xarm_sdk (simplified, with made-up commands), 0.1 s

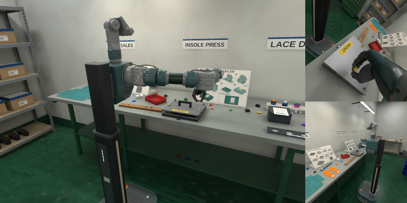R 450 -390 122, 0 1 -100, -16 99 1, 15, tips 14 33 124, 23 62 125, 6 64 125, -10 42 56, -22 42 51. Base. Camera -795 -733 603, 81 47 -35, 49 -87 -4
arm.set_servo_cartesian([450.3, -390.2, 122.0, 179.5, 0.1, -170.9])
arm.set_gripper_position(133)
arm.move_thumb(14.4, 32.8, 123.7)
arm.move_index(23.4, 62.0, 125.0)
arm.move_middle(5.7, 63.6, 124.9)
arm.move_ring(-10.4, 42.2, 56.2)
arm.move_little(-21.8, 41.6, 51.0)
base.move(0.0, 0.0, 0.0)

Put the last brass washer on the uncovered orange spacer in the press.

arm.set_servo_cartesian([451.2, -398.4, 95.3, 180.1, 0.0, -169.5])
arm.set_gripper_position(0)
arm.move_thumb(15.3, 47.7, 118.8)
arm.move_index(22.8, 54.3, 122.3)
arm.move_middle(5.6, 55.2, 121.4)
arm.move_ring(-10.1, 42.1, 56.2)
arm.move_little(-21.1, 40.7, 51.6)
base.move(0.1, 0.0, 0.0)
